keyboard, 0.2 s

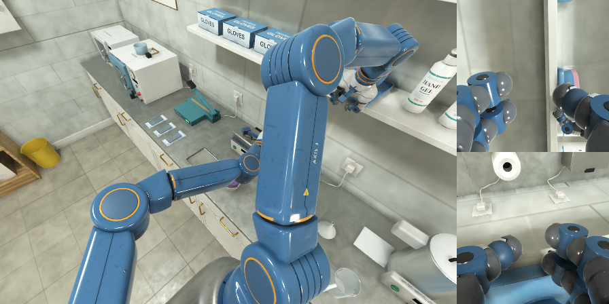R 379 400 561, 4 93 36, -60 -26 75, 17, tips 0 -21 116, 15 19 117, -15 19 117. L 170 463 512, 56 4 83, 2 -100 3, 33, tips 0 29 116, 15 -27 117, -15 -27 117. Camera 1022, 0 76 65, 100 0 0

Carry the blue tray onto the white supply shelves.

R> middle -1 0 0 L> x1
